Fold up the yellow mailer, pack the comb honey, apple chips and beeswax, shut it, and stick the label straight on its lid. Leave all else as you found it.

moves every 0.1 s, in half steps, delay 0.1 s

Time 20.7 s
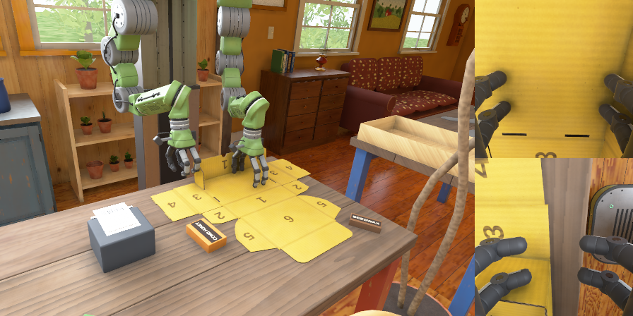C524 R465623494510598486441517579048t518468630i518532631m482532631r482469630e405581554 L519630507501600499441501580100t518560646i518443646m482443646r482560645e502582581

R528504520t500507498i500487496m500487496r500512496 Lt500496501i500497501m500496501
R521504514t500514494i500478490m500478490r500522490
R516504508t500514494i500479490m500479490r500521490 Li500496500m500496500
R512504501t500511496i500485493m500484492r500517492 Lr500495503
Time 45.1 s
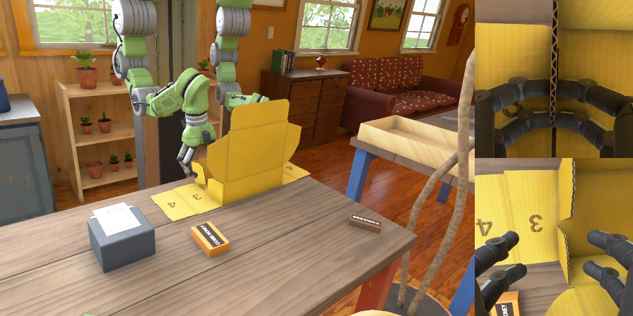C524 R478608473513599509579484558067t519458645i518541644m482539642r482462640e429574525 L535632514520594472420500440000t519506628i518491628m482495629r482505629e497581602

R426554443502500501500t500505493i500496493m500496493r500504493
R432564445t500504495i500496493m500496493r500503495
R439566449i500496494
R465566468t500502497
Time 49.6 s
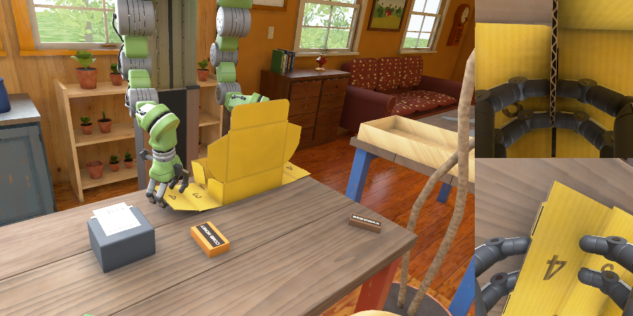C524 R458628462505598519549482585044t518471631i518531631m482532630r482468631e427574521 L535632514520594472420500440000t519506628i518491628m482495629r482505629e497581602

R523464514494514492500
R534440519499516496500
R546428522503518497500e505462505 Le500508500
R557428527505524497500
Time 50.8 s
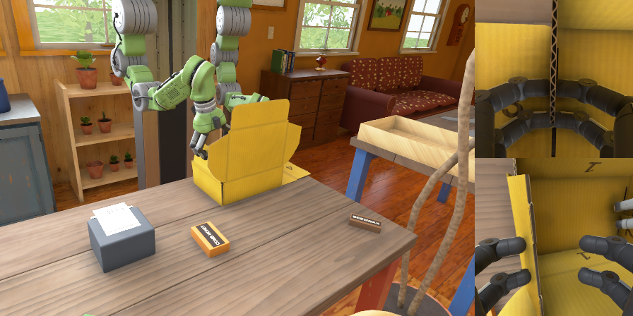C524 R491599483523596517577472557048t518467631i518531631m482532630r482468630e431570526 L535632514520594472420499440000t519506628i518491628m482495629r482505629e497581602

R411506429509500488500
R401514422507500489500
R400524424506500493500r500501500
R399532426505500497500r500499500
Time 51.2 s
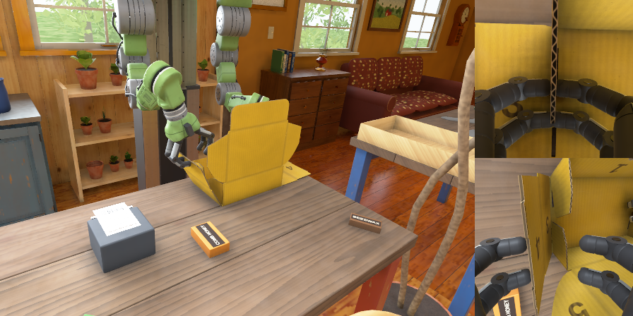C524 R469601468532592523574461555047t518468631i518531631m482532630r482469630e425566522 L535632514520594472420500440000t519506628i518491628m482495629r482505629e497581602

R400538430503500497500
R401546437
R415566455
R440594476496500507500
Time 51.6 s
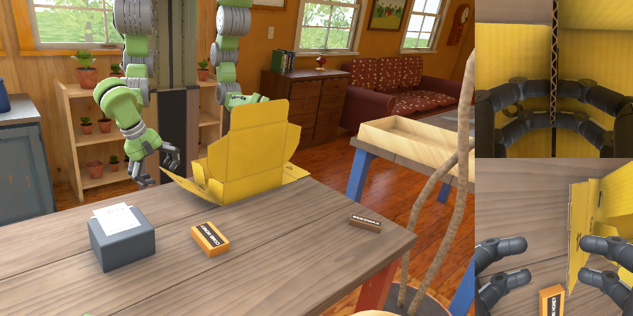C524 R449611456534591525573458554047t518468631i518531631m482532630r482468630e421566515 L535632514520594472420500440000t519506628i518491628m482495629r482505629e497581602

R469588492494500509500
R490544497
hold
hold
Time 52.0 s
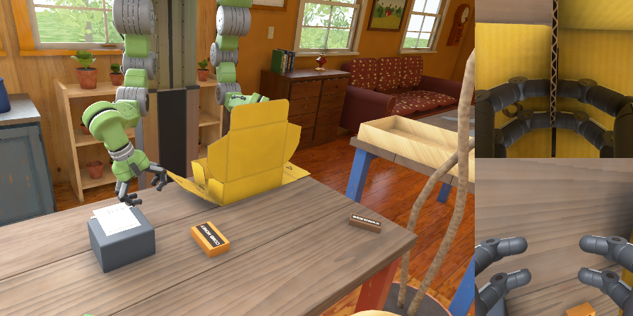C524 R444622455531592522574462555047t518468631i518531631m482532630r482468630e420573517 L535632514520594472420500440000t519506628i518491628m482495629r482505629e497581602

hold
R537516499
R571522504
R575502515502500499500
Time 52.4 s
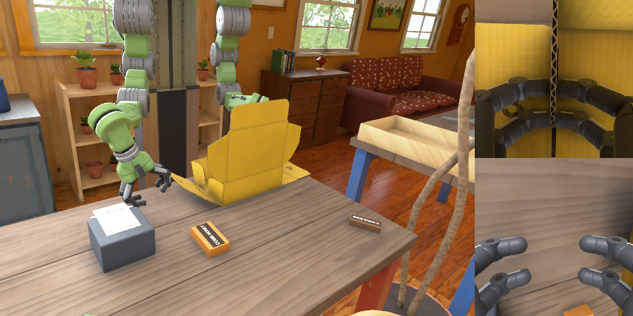C524 R449624455531593522575462555047t518468631i518531631m482532630r482468630e421574517 L535632514520594472420500440000t519506628i518491628m482495629r482505629e497581602

R561478528505500495500
R551470536503506495500
R546472537503512497500t500499501i500502501m500501502r500499502
R538474537504520507500
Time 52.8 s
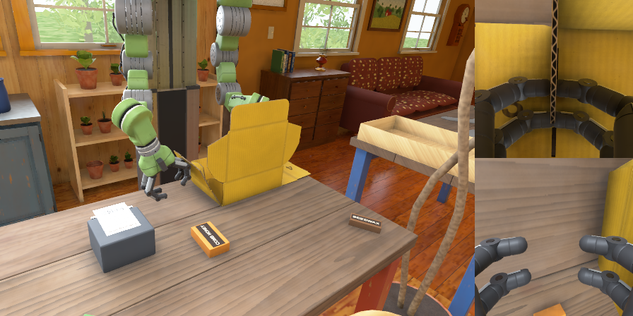C524 R461619462534591523575459552047t518468631i518531631m482532630r482468630e423575520 L535632514520594472420500440000t519506628i518491628m482495629r482505629e497581602

R529474539505530520500t500498503i500504504m500503504r500497504
R524472542500540531500t500498503i500504505
R524472543492546537500i500504505m500502503r500498503e501476544 Le499508502
R522472549488550538500t500497504i500505506m500503504r500497504
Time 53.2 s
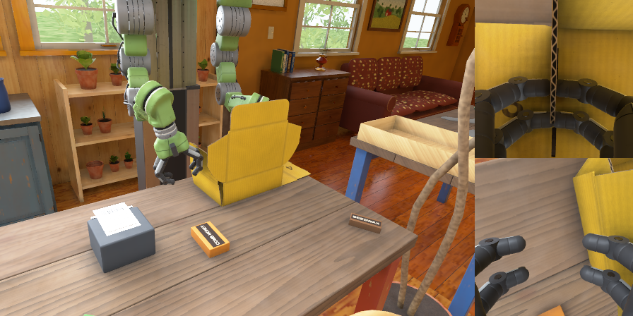C524 R467612473520597513594478526054t518466634i518536636m482536635r482465635e424573530 L535632514520594473420500440000t519506628i518491628m482495629r482505629e497581602

R520472557487552534500
R518480567484554521500i500505503
R518492573481554508500e459514555
R516512566478548488500e440536563 Le499506502
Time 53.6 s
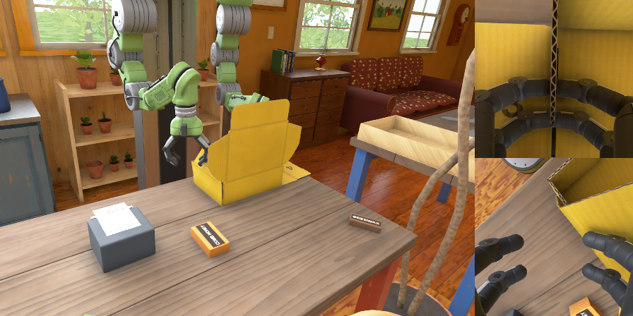C524 R469607484506600497600494492057t518463637i518536640m482538638r482462638e421573538 L535632514520594473420500440000t519506628i518491628m482495629r482505629e497581602

R512530555476542473500t500499500i500506500
R513536547479536463500t500499501
R519534538484530459500i500505500
R524528525489518462500
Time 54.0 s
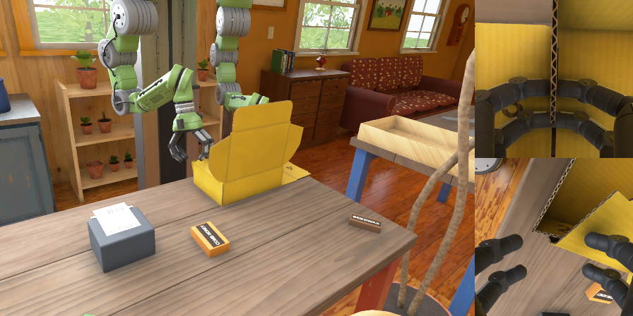C524 R473611496526593473586465463061t518462638i518539638m482538638r482462638e400583555 L535632513520594472420500441000t519506628i518491628m482495629r482505629e497581602

R530516506492498481500
R531510492492478500500i500501501
R532508481490462508500i500500501
R531508477491452510500i500500501
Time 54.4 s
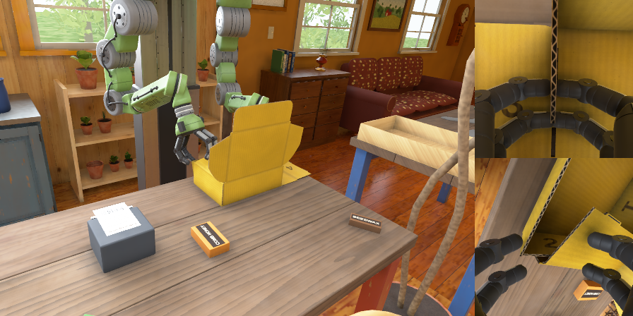C524 R477612496536588470585456472063t518462639i518541638m482538638r482462638e397584556 L535632513520594472420500441000t519506628i518491628m482495629r482505629e497581602

R529510477493450513500i500499501
R524508479493460511500i500499501
R514508487496480507500i500499501
Ri500499501
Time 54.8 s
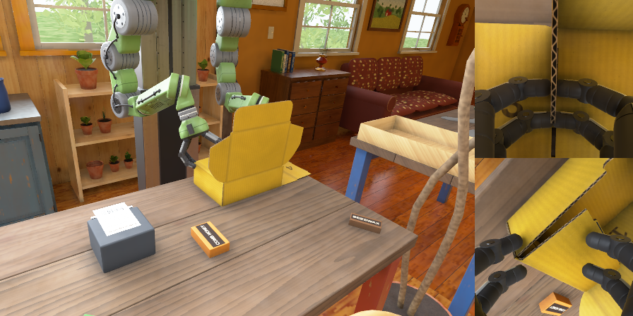C524 R482612493538589477592461502061t518462638i518539638m482538638r482462638e404585554 L535632513520594472420500440000t519506628i518491628m482495629r482505629e497581602

hold
hold
R508520492525492521500i500499500 Lt500484489i500528481m500525480r500475479
R511532488548486539500 Lt500483489i500529480m500526479r500474479
R513534489537490541500i500498500 Lt500483488i500529479r500474478
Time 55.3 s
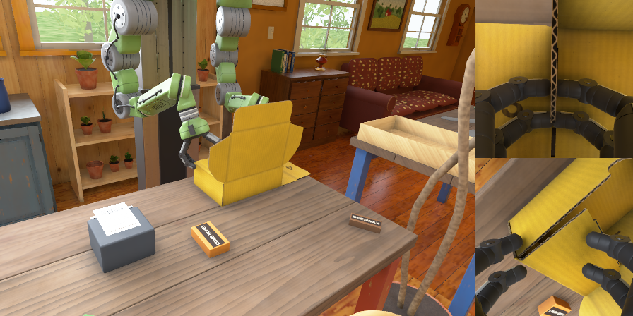C524 R482614494533593484594467502061t518462638i518539639m482538638r482462638e409585550 L535632513520594472420500440000t519506628i518491628m482495629r482505629e497581602

R510536492513496538500
R503542497502498533500m500500501
R499540498501494527500t500501499i500500499
R488530497502478515500
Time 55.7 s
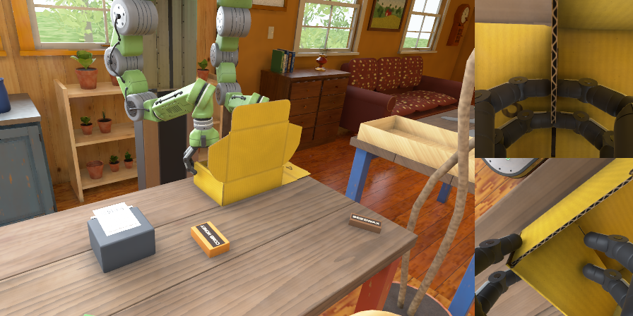C524 R482621493505600499600495503059t518462638i518537639m482539638r482462638e423582538 L535632513520594472420499441000t519506627i518491628m482495629r482505629e497581602

R482516497500462506500
R490508491499454502500t500500501m500497500
R507508483500454500500t500501498i500498497m500497500r500503497
R524510471502458501500t500503500i500496500m500493500r500505500
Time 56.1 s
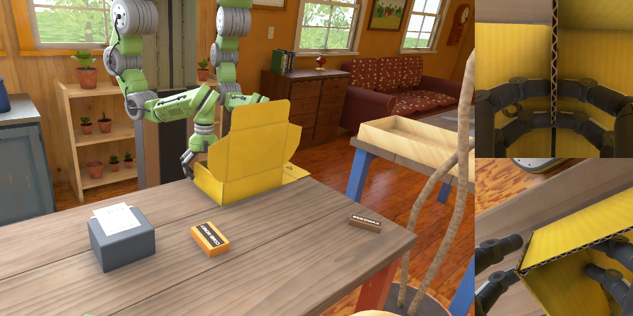C524 R480624493501600499595500531059t518463638i518537638m482540638r482462638e422581538 L535632513520594472420500441000t519506627i518491628m482495629r482505629e497581602

R533512459501464502500t500505499i500493499m500491499r500507499
R534514455499470502500m500491498e535488470
R532514459498476499500r500504499
R523512467495486497500i500498499r500502499
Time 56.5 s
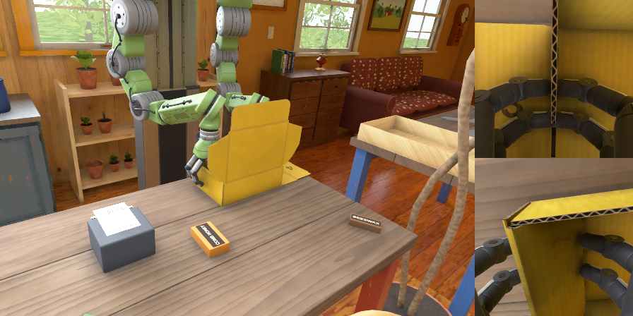C524 R486626485500600500583500555048t518468637i518531636m482533637r482469636e429579532 L535632513520594473420499441000t519506627i518491628m482495629r482505629e497580602

R512510476491494494500t500501499i500498499m500497499
R504508485i500498498r500501498
R499510489t500501498m500498498r500501498
R498512491t500501498i500497498m500498498r500501498
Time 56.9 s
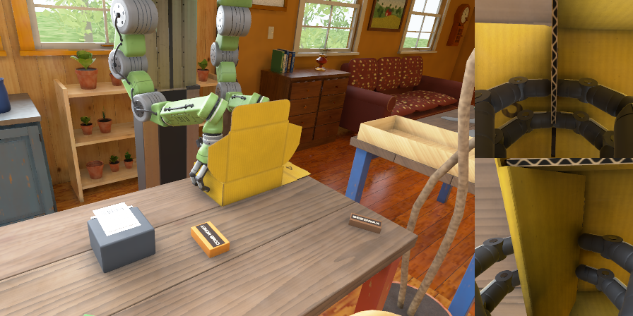C524 R488628481503600496581500559046t518469636i518531635m482530636r482471635e429581532 L535632513520594472420499441000t519506627i518491628m482495629r482505629e497581602

R498516491t500501498i500497498m500498498r500501498
R498518493t500501498i500498498m500498498r500501498
R498520493i500498498m500499498r500501498
R498518493t500504496i500496496m500496495r500503496
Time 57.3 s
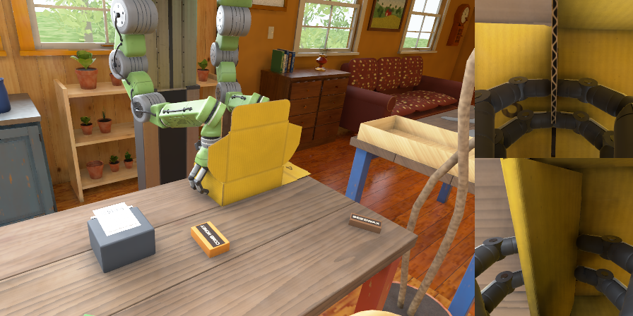C524 R487630480503600496581500559043t518470633i518528633m482528634r482472633e429581532 L535632513520594472420499441000t519506627i518491628m482495629r482505629e497581602

R498516493t500505496i500494496m500495495r500505496
R498512493t500507497i500492497m500493496r500507497
R498508493t500505499i500493498m500494498r500506499
R498504493t500504500i500494499m500494499r500505499
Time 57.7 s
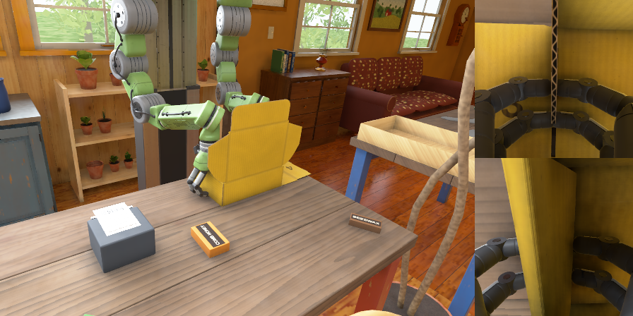C524 R486633479503600496581500559033t518475629i518524629m482524629r482477628e428582532 L535632513520594472420499441000t519506627i518491628m482495629r482505629e497581602

R498504493t500504500i500494499m500494499r500505499
R498502493495500497500t500505499i500493498m500493498r500506498
R498500493491500494500t500505498i500492497m500492497r500506498
R500500494489500493500t500506498i500491497m500491497r500507498
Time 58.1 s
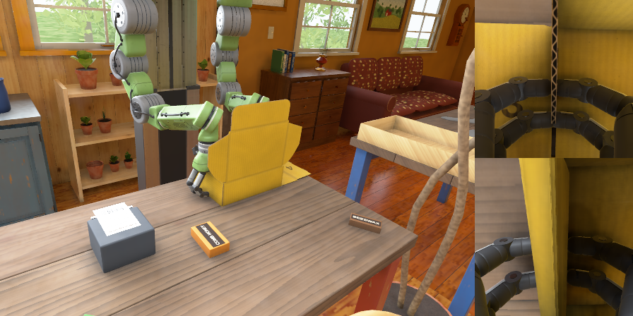C524 R485633479504600494581500559022t518481629i518519629m482519628r482484627e427582533 L535632513520594472420499441000t519506627i518491628m482495629r482505629e497581602

R499500496488500491500t500505499i500490497m500490497r500506499 L498546508
R499496496486500490500t500505499i500489496m500490496r500506498 L499532502
R501494496485500488500t500505499i500489496m500489496r500507498 L501516496
R503494495475498483500t500504499i500489496m500489495 L502504494
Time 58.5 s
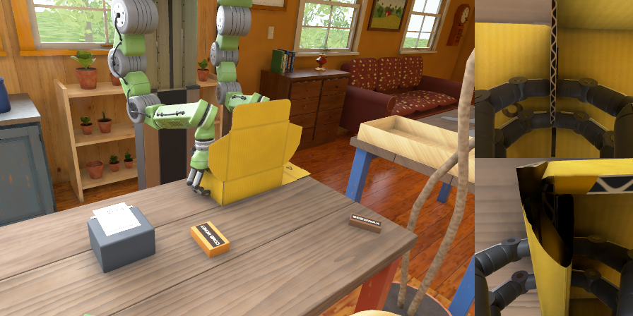C524 R486632478511598484581500559010t518488627i518514627m482514628r482489627e421584539 L535632513519594473420500441000t519506628i518491628m482495629r482505629e497580601

R505492495467498475500t500504499r500509496 L502498494
R503490497461500469500t500505498i500491496r500511493 L501498498
R502492499459500468500i500491496m500491495r500512492
R501502502471500478500t500506496i500490494m500491494r500513491
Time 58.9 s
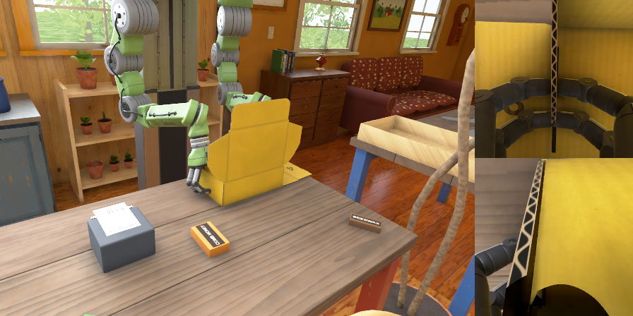C524 R486631477525590465581500559007t518488628i518511628m482511628r482488629e411586547 L535631512519595475420500441000t519506629i518492629m482495629r482505629e498580600

R500520506m500492495r500513491
R498534508491500494500t500506496i500490493m500490493
R498540508t500507496i500489493m500489493
R496544509i500489492m500489492r500514491
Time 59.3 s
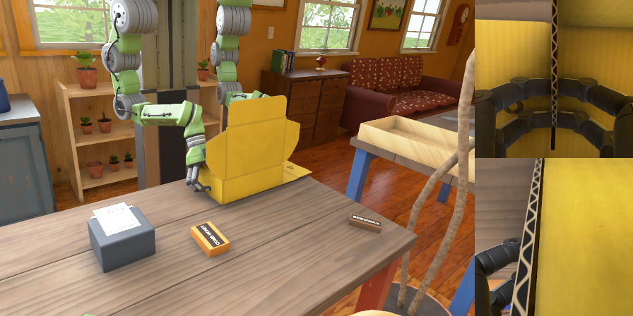C524 R487630476532585458581499559005t518488628i518509627m482509627r482488629e407586550 L535630512519595474420500440000t519506629i518492629m482495629r482505629e498580600

R495546511t500505497i500491494m500492494r500511493
R493550511t500502499i500497498m500497498r500504498 L500512500
R493552513t500499500i500501500m500501500r500501500 L501514498
R490552514i500501500 L501516498t499482485i500529476m500526478
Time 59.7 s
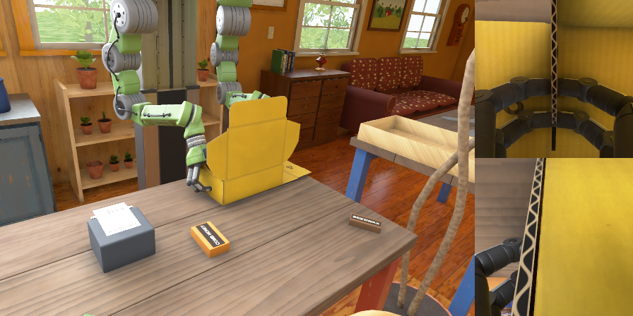C524 R488630476533584457579500561005t518488628i518509627m482509627r482488629e407586550 L535631513519595474420500440000t519506629i518492630m482495629r482505629e498580600

Rt500502501i500499501m500499501r500504499 L501514498
Rt500511496i500487494m500487494r500516491 L500516500
Rt500517490i500477485m500478485r500526482 L500518500
Rt500519488i500476482m500476482r500528479 L500520500
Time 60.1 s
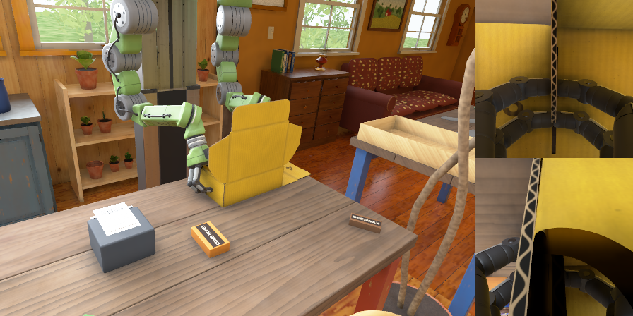C524 R488630475534584457579500561005t518488629i518509628m482508628r482487630e408586550 L535632513519595474420500440000t518506629i518492629m482495629r482505629e498580601

hold
Lt500482487i500529477
hold
R488550515t500514491i500481487m500481487r500522485 L500522500
R491540510495504497500t500505497i500493496m500493496r500509496 L499534504
R495528503t500499500i500500501m500500501r500500501 L497548505503500503500
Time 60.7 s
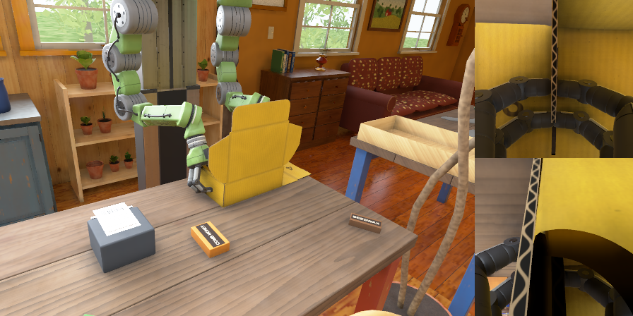C524 R488630475534584457579500561005t518488629i518509628m482508628r482488630e408586550 L535632513520594474420500440000t518506629i518491629m482495629r482505629e498580601

R496516501t500499500i500501500m500501500r500499500 L496550507
R499506496m500500501r500499500
R504502491m500500499
R510502486493500496500t500497500i500503500m500503500r500497500
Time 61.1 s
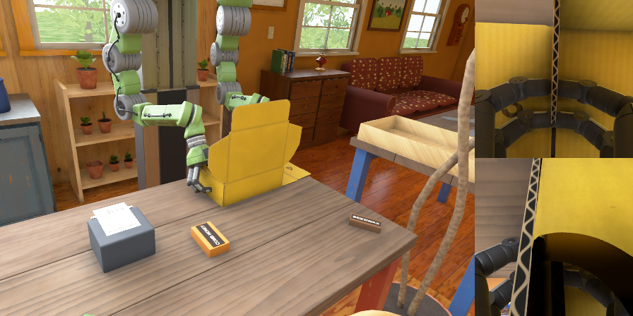C524 R488629475533584456580500560008t518487629i518510629m482510629r482486630e408586550 L535632513520594472420499439000t518506628i518491628m482495628r482505629e497581601

R513504481t500496500m500503499
R516506477t500498500r500498500
R513508481i500501499m500500499r500500499
R510508486t500502500i500499499m500498500r500501500 L496546507
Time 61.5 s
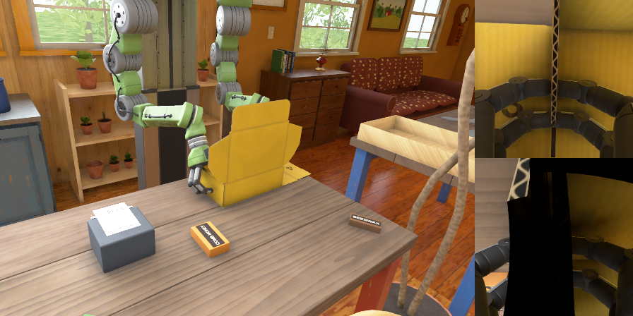C524 R490629472535582454580500560014t518484629i518513629m482513628r482484630e410587548 L535632513520594472420499439000t518506628i518491628m482495629r482505629e497580601

R506514491r500501500 L498532501
R503520495i500498499 L501516496
R501522498i500498500 L502504494
R500522500 L502498492504502501500
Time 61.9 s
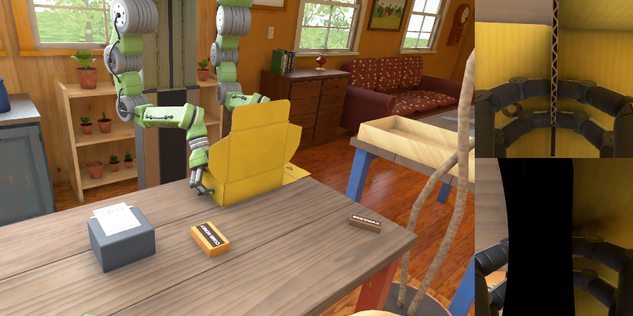C524 R491629471535582455580500561011t518485629i518512628m482512628r482485630e410587548 L535632513519595474421499439000t518506629i518491629m482495629r482505629e498580600

R498522499m500499500 L502498494
R498524499m500499500
R493530504i500499500
R489536510
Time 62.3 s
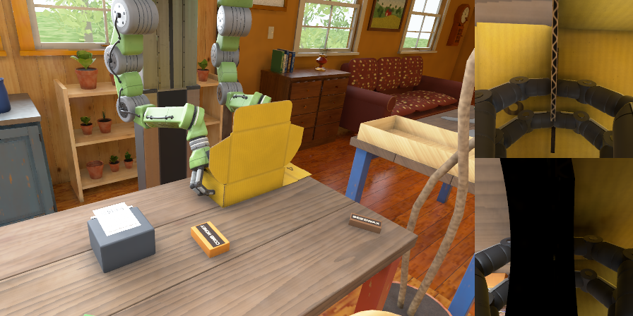C524 R491629471535583456580499561011t518485629i518512628m482511628r482485630e410587548 L536631512519595475420500439000t518506630i518492630m482495629r482505629e498580599

R489544512 L499506498
R489548510t500500501i500502502m500502502 L498508499
R489550510t500501501m500503502r500501500 L498510499
Rt500500501i500499502m500500502r500502501 L498514499
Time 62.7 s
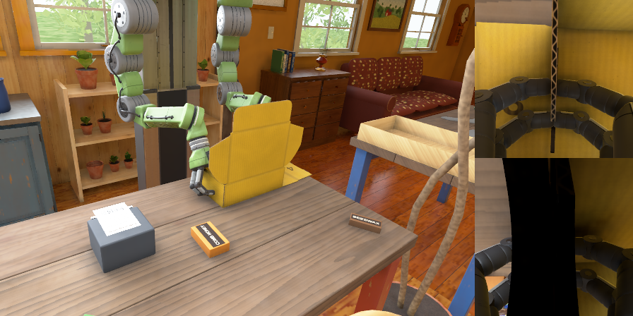C524 R491630472534584458579499562011t518485630i518512629m482512629r482485630e411586547 L536631512519595475420500439000t518506630i518492630m482495629r482505629e498580599

Ri500496501m500496501r500505501 L498516499
Ri500495500r500499500 L500520500
Ri500498500m500495500
Rt500504498i500494497m500495497r500507497
